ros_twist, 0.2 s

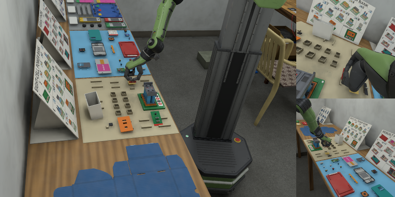R 201 -604 53, 17 1 -99, 12 -99 2, 0, tips 17 39 106, 19 52 108, 6 43 65, -10 42 57. Base. Camera 1535 -596 922, -81 5 -59, -1 99 10

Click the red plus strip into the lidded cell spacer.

twist: {linear: {x: 0.096, y: 0.073, z: 0.144}, angular: {x: -0.17, y: 0.06, z: 0.16}}
gripper: {position: 0.000}
thumb: {thumb_x: 0.000, thumb_y: 0.000, thumb_z: 0.000}
index: {index_x: 0.000, index_y: 0.000, index_z: 0.000}
middle: {middle_x: 0.000, middle_y: 0.005, middle_z: -0.004}
ring: {ring_x: 0.000, ring_y: 0.005, ring_z: -0.010}
cmd_vel: {linear: {x: 0.000, y: 0.000}, angular: {z: 0.00}}
